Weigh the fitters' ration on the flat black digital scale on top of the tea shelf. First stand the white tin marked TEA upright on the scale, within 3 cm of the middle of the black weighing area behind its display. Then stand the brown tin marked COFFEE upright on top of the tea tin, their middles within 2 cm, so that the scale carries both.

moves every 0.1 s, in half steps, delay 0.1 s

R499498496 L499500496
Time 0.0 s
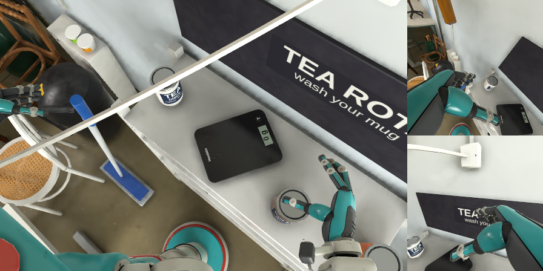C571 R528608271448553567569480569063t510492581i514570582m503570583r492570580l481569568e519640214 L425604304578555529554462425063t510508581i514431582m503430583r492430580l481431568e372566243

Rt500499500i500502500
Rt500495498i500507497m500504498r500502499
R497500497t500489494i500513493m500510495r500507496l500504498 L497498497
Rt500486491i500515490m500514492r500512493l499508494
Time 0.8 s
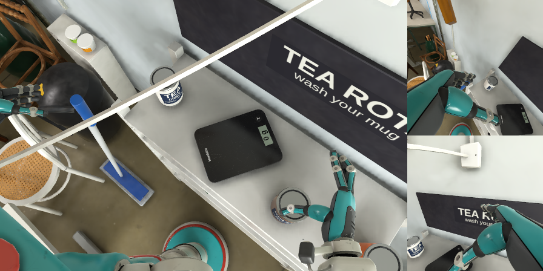C571 R528608271448553567569480569063t508476571i514585573m502587572r492585571l480579559e519640214 L425604304578555529554462425063t510508581i514431582m503430583r492430580l481431568e371566243

Ri500502497r500502498l500503497
Rt501500499i500502497l500502497
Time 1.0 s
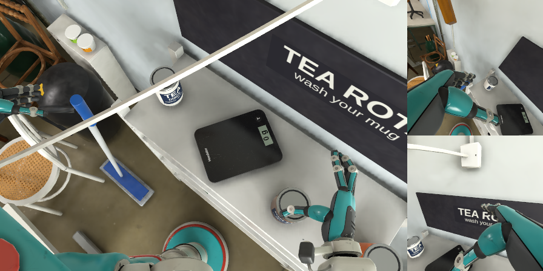C571 R528608271448553567569480569063t508475570i514586573m502588571r492588568l480582556e519640214 L425604304578555529554462425063t510508581i514431582m503430583r492430580l481431568e371566243

Rt502500499i500502497l500502497
Ri500502497
Rt501500500i500501497
R499502501
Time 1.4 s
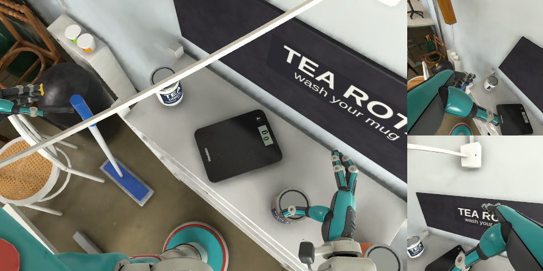C571 R528608271448553567569480569063t510476569i513586572m502588571r492588568l480582556e519640214 L425604304578555529554462425063t510508581i514431582m503430583r492430580l481431568e371566243

R493512518500498500500
R492524540497496500500
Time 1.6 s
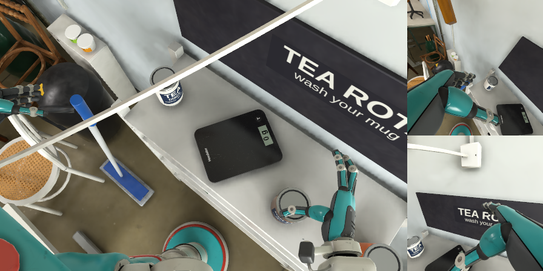C571 R527608272448553567569480569063t510476570i513586571m502588571r492588568l480582555e519640214 L425604304578555529554462425063t510508581i514431582m503430583r492430580l481431568e371566243

R503538559493492499500
R514546574490488499500
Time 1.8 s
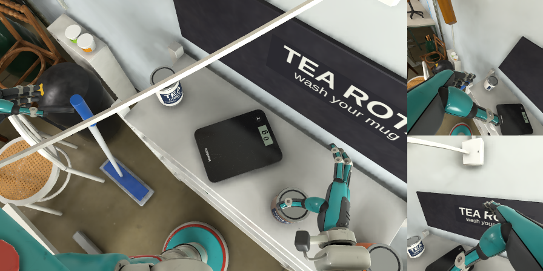C571 R527612277447554565568481571063t510476570i514587570m502588571r492588568l480583555e520641216 L425604304578555529554462425063t510508581i514431582m503430583r492430580l481431568e372566243

R510550583489486500500
R497548588489488500500
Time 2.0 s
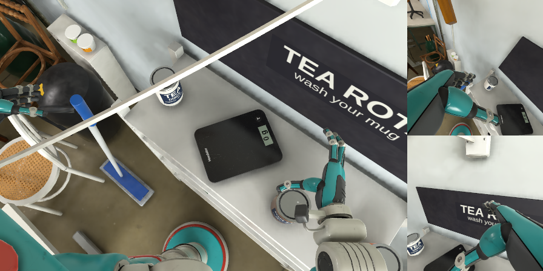C571 R528617286443557560564484575063t510476570i514587570m502588571r492588568l480583555e522640220 L425604304578555529554462425063t510508581i514431582m503430583r492430580l481431568e372566243

R480544588490490499500
R465540586490492499500
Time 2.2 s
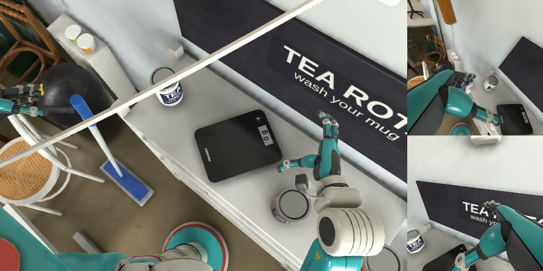C571 R528622295441559555561487578063t510476570i514587570m502588571r492588568l480583555e525638224 L425604304578555529554462425063t510508581i514431582m503430583r492430580l481431568e371566243

R454536584493492499500
R446534579494492500500
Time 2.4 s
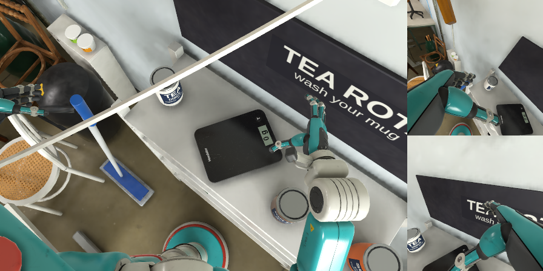C571 R524626305440561551558490581063t510476570i514587570m502588571r492588568l480583555e527637229 L425604304578555529554462425063t510508581i514431582m503430583r492430580l481431568e371566243

R439534575494492500500
R434534572494494500500
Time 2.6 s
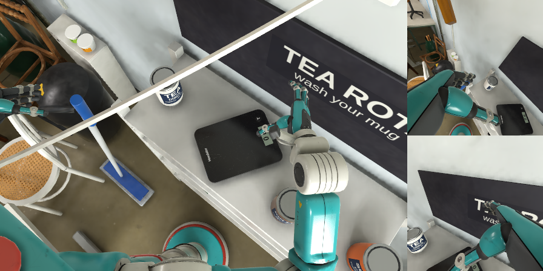C571 R518630313438562548556492583063t510476570i514587570m502588571r492588568l480583555e528636235 L425604304578555529554462425063t510508581i514431582m503430583r492430580l481431568e371566243

R429532568494494500500e489502571
R427532565494494500500e473510575
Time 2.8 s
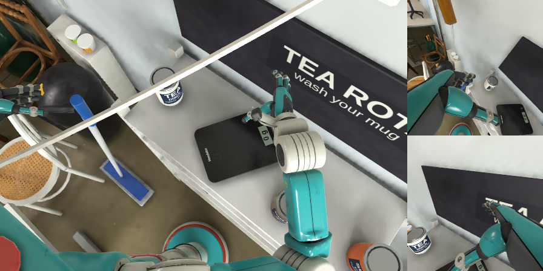C571 R511634321437563545554493584063t510476570i514587570m502588571r492588568l480583555e528635242 L425604304578555529554462425063t510508581i514431582m503430583r492430580l481431568e371566243

R421532562494494500500e462516575
R418530560496494499500e451518572
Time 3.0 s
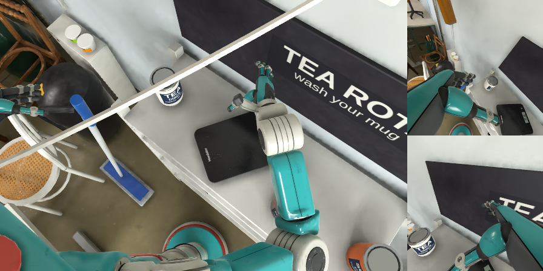C571 R504637328436564543552495585063t510476570i514587570m502588571r492588568l480583555e524637250 L425604304578555529554462425063t510508581i514431582m503430583r492430580l481431568e371566243

R415530554496494499500
R412528551496494499500
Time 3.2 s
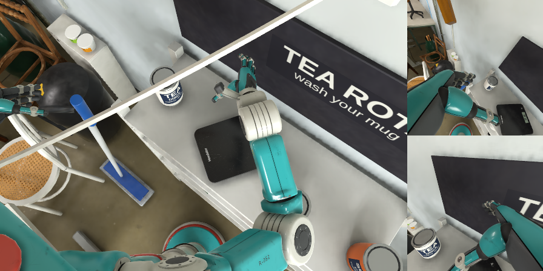C571 R496641335435565540550496586063t510476570i514587570m502588571r492588568l480583555e518639257 L425604304578555529554462425063t510508581i514431582m503430583r492430580l481431568e371566242

R411528550497496500500
R412530548497496500500
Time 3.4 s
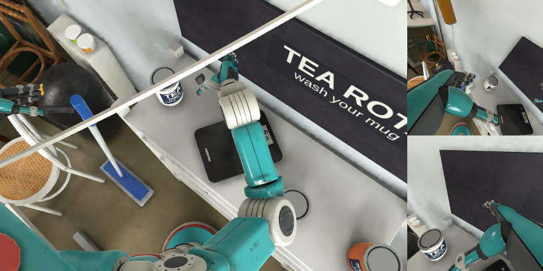C571 R487644340435566538548498588063t510476570i514587570m502588571r492588568l480583555e512640263 L425604304578555529554462425063t510508581i514431582m503430583r492430580l481431568e371566242

R417534544497496500500
R424534540497496500500
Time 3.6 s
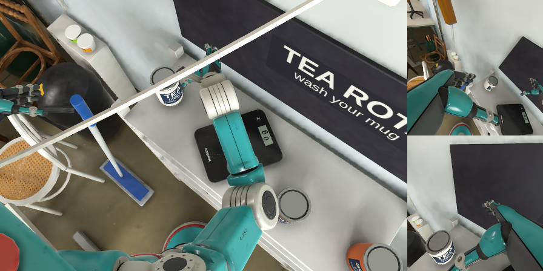C571 R477647346434566536547499588063t510476570i514587570m502588571r492588568l480583555e505640268 L425604304578555529554462425063t510508581i514431582m503430583r492430580l481431568e371566242

R438530534
R456524524
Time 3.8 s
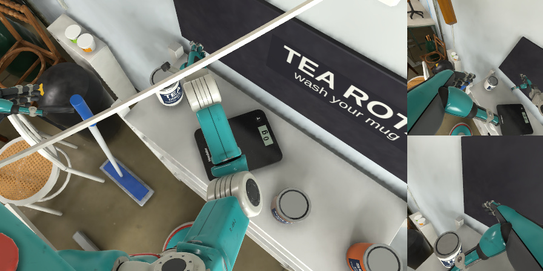C571 R470651350434566534546500589063t510476570i514587570m502588571r492588568l480583555e499639272 L425604304578555529554462425063t510508581i514431582m503430583r492430580l481431568e371566242

R477514511
hold
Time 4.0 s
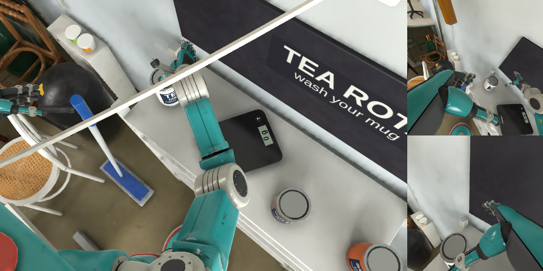C571 R465653353434566534546500589063t510476570i514587570m502588571r492588568l480583555e496639273 L425604304578555529554462425063t510508581i514431582m503430583r492430580l481431568e371566242

hold
hold
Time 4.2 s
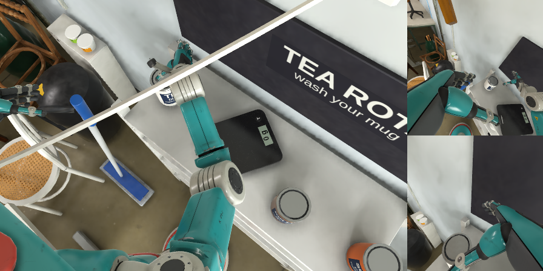C571 R465654353434567534546500589063t510476570i514587570m502588571r492588568l480583555e496638273 L425604304578555529554462425063t510508581i514431582m503430583r492430580l481431568e371566242

hold
hold
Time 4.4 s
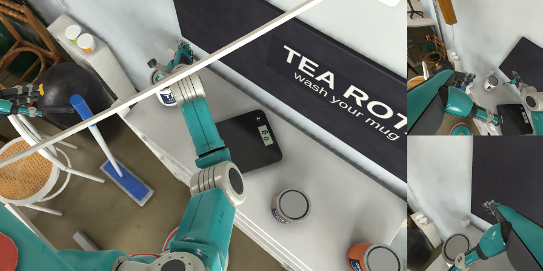C571 R465654353434566535546500589063t510476570i514587570m502588571r492588568l480583555e496638273 L425604304578555529554462425063t510508581i514431582m503430583r492430580l481431568e371566242

R501496493
R503496492
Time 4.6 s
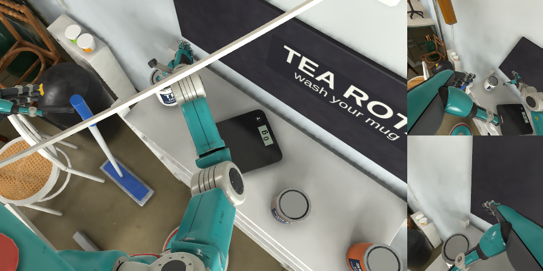C571 R465653353434566535546500589063t510476570i514587570m502588571r492588568l480583555e496639273 L425604304578555529554462425063t510508581i514431582m503430583r492430580l481431568e371566242

L501500496
hold
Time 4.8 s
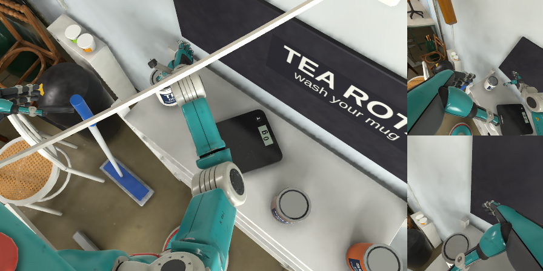C571 R466653353434566535546500589063t510476570i514587570m502588571r492588568l480583555e496639273 L425604304578555529554462425063t510508581i514431582m503430583r492430580l481431568e371566242

hold
hold
R501500496 L501498496
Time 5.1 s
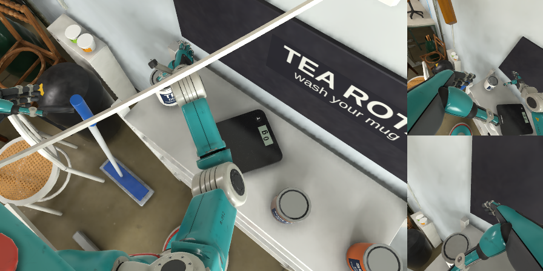C571 R466653353434566535546500589063t510476570i514587570m502588571r492588568l480583555e496639273 L425604304578555529554462425063t510508581i514431582m503430583r492430580l481431568e371566242

R501504496e504498507 Le503506503
R501512496e511500508 Le503512500
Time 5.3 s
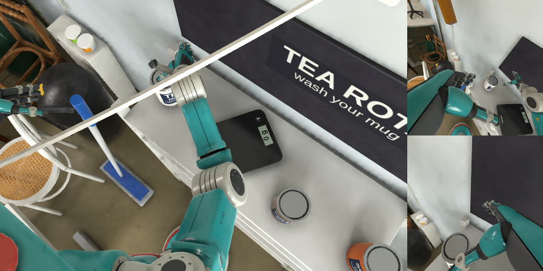C571 R466654353434566534546500589063t510476570i514587570m502588571r492588568l480583555e497639273 L425604304578555529554462425063t510508581i514431582m503430583r492430580l481431568e371566242

R501520496e516506510 L501498496e501520499
R501526496e513512510 Le503524497
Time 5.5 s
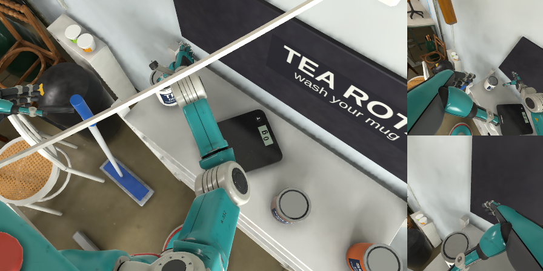C571 R466656353434566535546500589063t510476570i514587570m502588571r492588568l480583555e499640273 L425604304578555529554462425063t510508581i514431582m503430583r492430580l481431568e371568242

R501530496e510518510 Le503530497
R499534496e509524508 Le504534499
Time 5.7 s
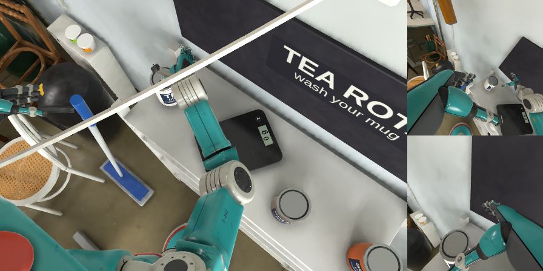C571 R466660353434566534546500589063t510476570i514587570m502588571r492588568l480583555e500642274 L425604304578555529554462425063t510508581i514431582m503430583r492430580l481431568e371571241

R499538496e509526508 L500498497e504538499
R500540494e506530508 Le506538500
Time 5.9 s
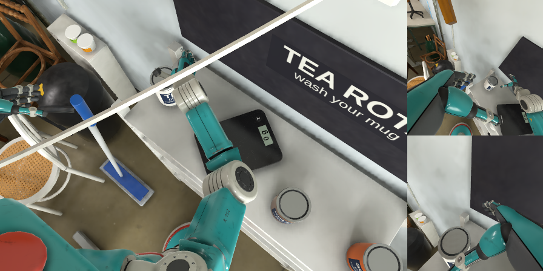C571 R465664353434566534546500589063t510476570i514587570m502588571r492588568l480583555e502645274 L425604304578555529554462425063t510508581i514431582m503430583r492430580l481431568e372575240

R501538496e506530508 Le506536500
R501536496e504528507 Le507534501
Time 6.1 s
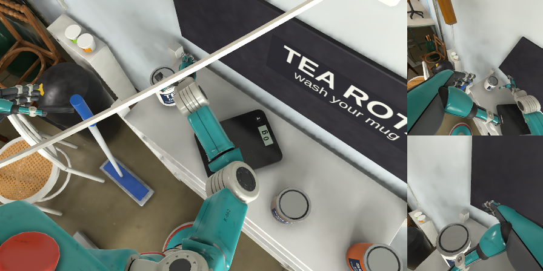C571 R466668353434566534546500589063t510476570i514587570m502588571r492588568l480583555e503648275 L425604304578555529554462425063t510508581i514431582m503430583r492430580l481431568e372579240

R501534496e503524508 Le506530503
R501528496e501520507 L501500496e506526506
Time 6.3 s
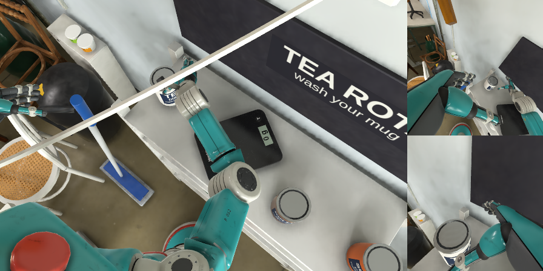C571 R466672353434566534546500589063t510476570i514587570m502588571r492588568l480583555e504651275 L425603304578555529554462425063t510508581i514431582m503430583r492430580l481431568e373582239

R499522496e501514507 Le506522506
R499516496e501508507
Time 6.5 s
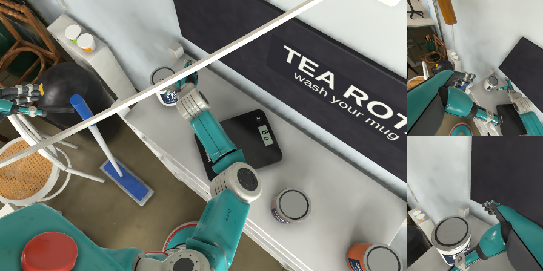C571 R466675353434566534546500589063t510476570i514587570m502588571r492588568l480583555e504653275 L425604304578555529554462425063t510508581i514431582m503430583r492430580l481431568e373585239

R500508494e500502506 L500500497
Re499498504
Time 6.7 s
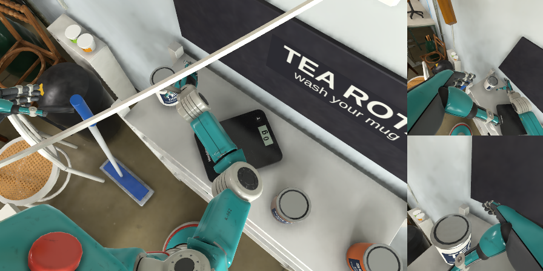C571 R466676353434566534546500589063t510476570i514587570m502588571r492588568l480583555e505654276 L425603304578555529554462425063t510508581i514431582m503430583r492430580l481431568e373586239

R501500496
hold
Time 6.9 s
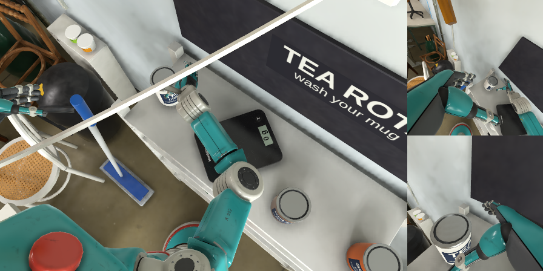C571 R466676353434566534546500589063t510476570i514587570m502588571r492588568l480583555e505653276 L425603304578555529554462425063t510508581i514431582m503430583r492430580l481431568e373585239

hold
hold
R489508500
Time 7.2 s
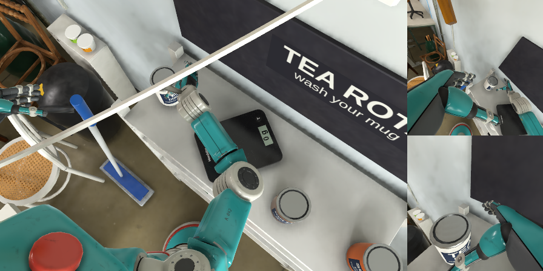C571 R466676353434566534546500589063t510476570i514587570m502588571r492588568l480583555e505653276 L425604304578555529554462425063t510508581i514431582m503430583r492430580l481431568e373586239

R476518504
R466524509
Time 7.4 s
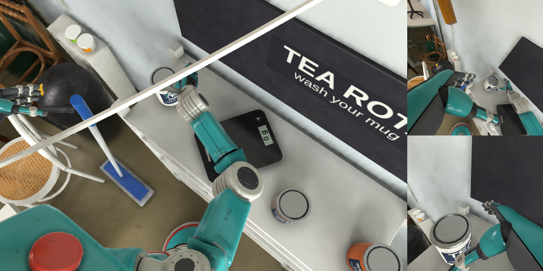C571 R464677353434566534546500589063t510476570i514587570m502588571r492588568l480583555e503654277 L425604304578555529554462425063t510508581i514431582m503430583r492430580l481431568e373586239

R463528509
R466528509
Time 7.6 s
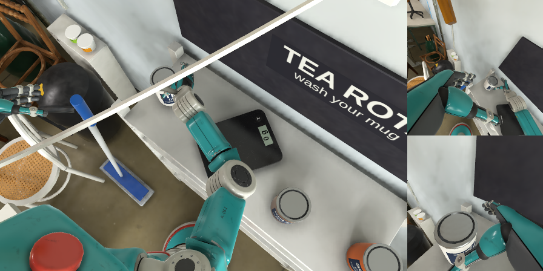C571 R461680355434566534546500589063t510476570i514587570m502588571r492588568l480583555e498654278 L425604304578555529554462425063t510508581i514431582m503430583r492430580l481431568e373586239

R472524506499500499500
R479518504
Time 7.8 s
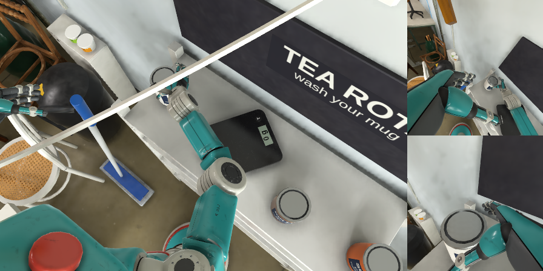C571 R457683356434566534546500589063t510476570i514587570m502588571r492588568l480583555e494654279 L425604305578555529554462425063t510508581i514431582m503430583r492430580l481431568e373586239

R484512501
R493506496
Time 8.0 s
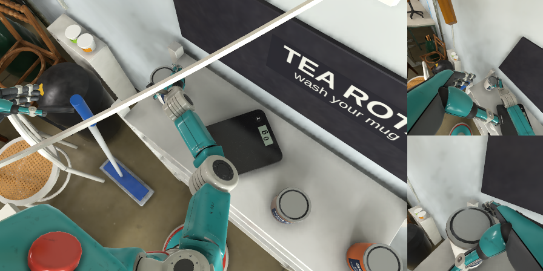C571 R455685357434567534546500589063t510476570i514587570m502588571r492588568l480583555e491654280 L425604304578555529554462425063t510508581i514431582m503430583r492430580l481431568e373586239

hold
hold
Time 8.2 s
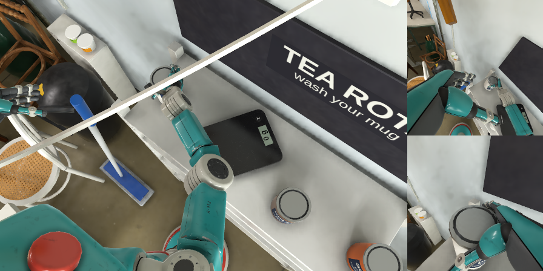C571 R454686357434567534546500589063t510476570i514587570m502588571r492588568l480583555e490654280 L425604304578555529554462425063t510508581i514431582m503430583r492430580l481431568e373586239

R503498494
hold
R500498494
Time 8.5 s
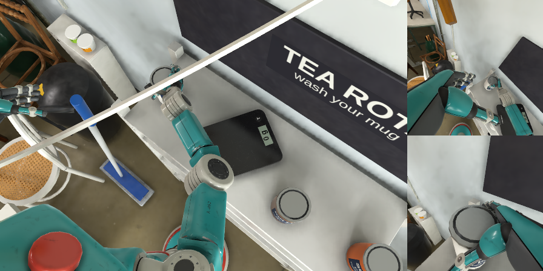C571 R455686357434567534546500589063t510476570i514587570m502588571r492588568l480583555e490654280 L425604304578555529554462425063t510508581i514431582m503430583r492430580l481431568e373586239

hold
hold
hold
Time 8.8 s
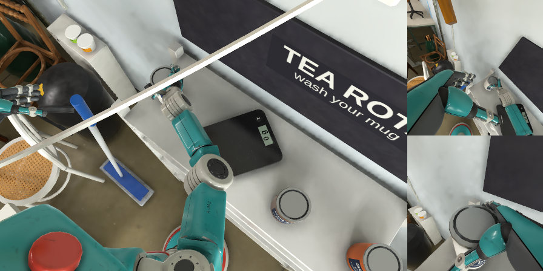C571 R454686357434567534546500589063t510476570i514587570m502588571r492588568l480583555e490654280 L425604304578555529554462425063t510508581i514431582m503430583r492430580l481431568e373586239

Rt500504504i500495504m500494504r500495504l501496505
hold
Ri500500501m500494504r500495504l501496505
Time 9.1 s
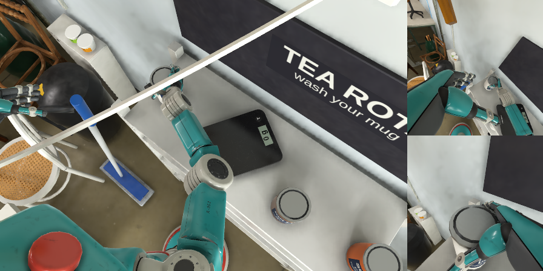C571 R454686357434567534546500589063t510478573i514585572m503584574r492584571l481580559e490654280 L425604304578555529554462425063t510508581i514431582m503430583r492430580l481431568e373586239

Rt500502502i500502499m500495504r500495504l501495504
Rm500495503r500495504l501496504
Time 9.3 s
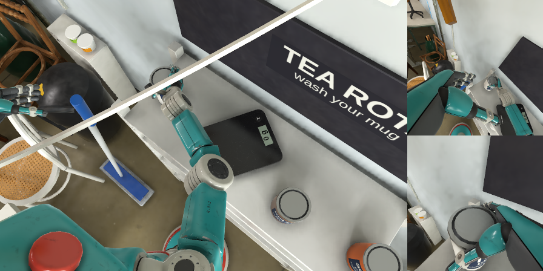C571 R454686357434567534546500589063t510480574i514586572m503582576r492582574l481577561e490654280 L425604304578555529554462425063t510508581i514431582m503430583r492430580l481431568e373586239

Rt500502502i500501499m500500499r500494504l500496504
Rt500503502m500501499r500493504l500495504
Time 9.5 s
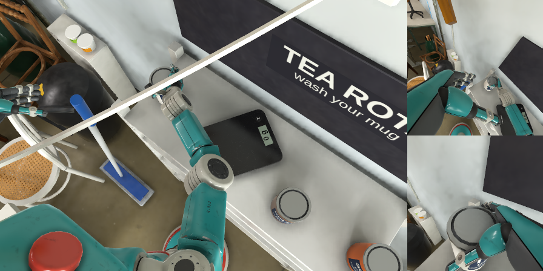C571 R454686357434567534546500589063t510481575i514587571m503580577r492579576l481575563e490654280 L425604304578555529554462425063t510508581i514431582m503430583r492430580l481431568e373586239

Rt500503502r500498501
Ri500499500r500500499l500495503
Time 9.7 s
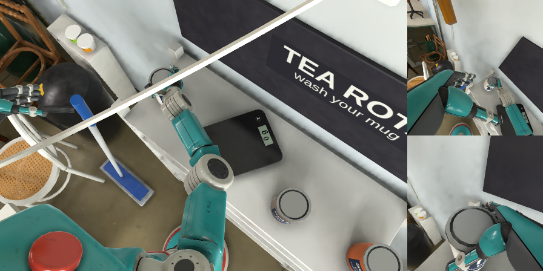C571 R454686357434567534546500589063t510482576i514587571m503582576r492577577l481571566e490654280 L425604304578555529554462425063t510508581i514431582m503430583r492430580l481431568e373586239

Rt500509504i500494504m500496502l500505496
Rt501521506i500489506m500493502r500501499
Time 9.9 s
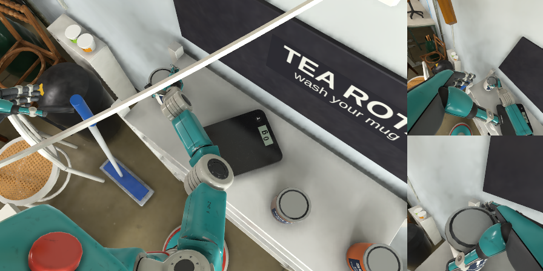C571 R454686357434567534546500589063t510484577i514585572m503581576r492578576l481571566e490654280 L425604304578555529554462425063t510508581i514431582m503430583r492430580l481431568e373586239

Rt500513504i500494504m500495501r500499500
Rt499511503i500495503m500493502r500496502l500499500
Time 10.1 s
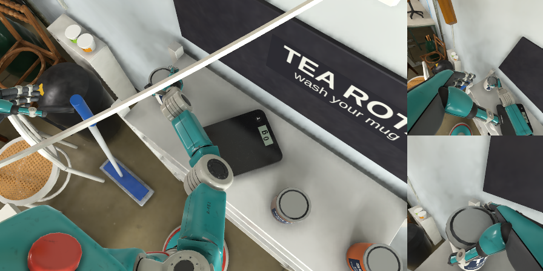C571 R454686357434567534546500589063t511491579i514581574m502580577r492579575l481576562e490654280 L425604304578555529554462425063t510508581i514431582m503430583r492430580l481431568e373586239

Rt499510503i500493504m500492503r500495502
Rt499511503i499492504m500491503
Rt499514503i499492504m500491503r500495502l500499501
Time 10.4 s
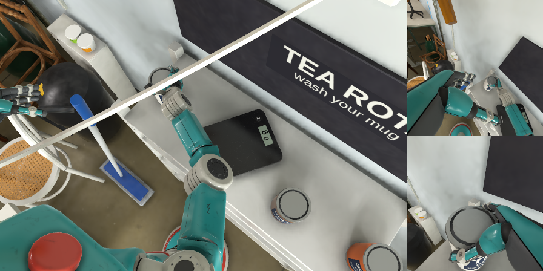C571 R454686357434567534546500589063t511491580i514580575m503578578r492577576l481573563e490654280 L425604304578555529554462425063t510508581i514431582m503430583r492430580l481431568e373586239

Rt499517503i499492503
R501498496t500518503i499492503m500491502l500499501
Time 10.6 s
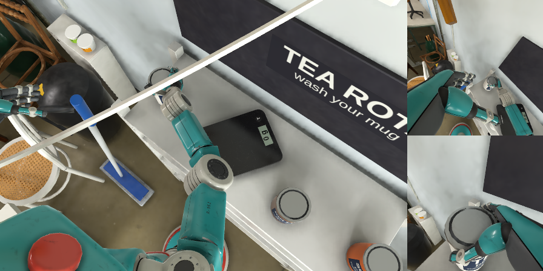C571 R454686357434567534546500589063t510491580i514579576m503577578r492577576l481573564e490654280 L425604304578555529554462425063t510508581i514431582m503430583r492430580l481431568e373586239

R504488496t500520503i499491503m500491502r500495502
R508474491
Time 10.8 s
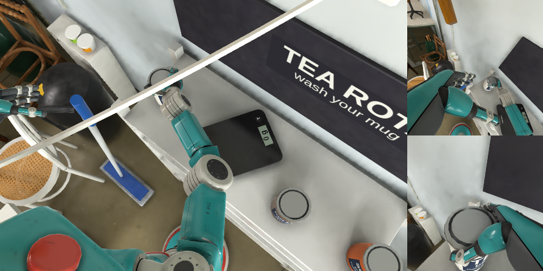C571 R454685357434567534546500589063t511492580i514579576m503577578r491576577l481573564e491654280 L425604304578555529554462425063t510508581i514431582m503430583r492430580l481431568e373586240

R520460480501498501500t500522503i500490504m501490502r501494502
R532454465t501523502i500490504m501489502
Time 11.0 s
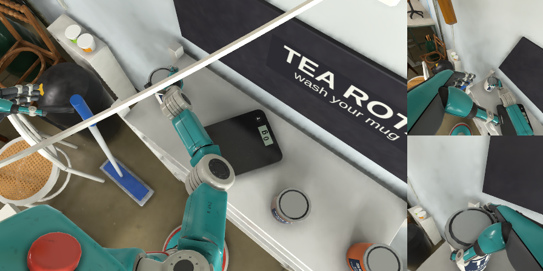C571 R455683357434567534546500589063t510492580i513578576m502577578r491576577l481572565e495654279 L425604305578555529554462425063t510508581i514431582m503430583r492430580l481431568e373586239

R549456448500498500500t501525502i500489504
R562462438500496500500t502527502r501493502
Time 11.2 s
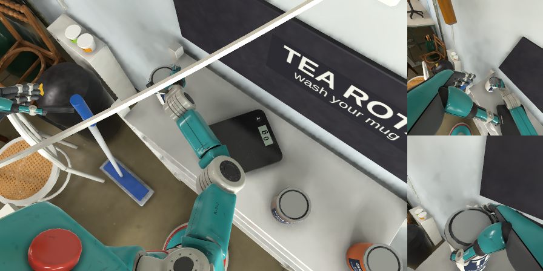C571 R459678353434567534545500589063t510492580i513578576m502577578r491576577l481572565e503655276 L425604305578555529554462425063t510508581i514431582m503430583r492430580l481431568e373586239

R569472433
R573480432501496501500
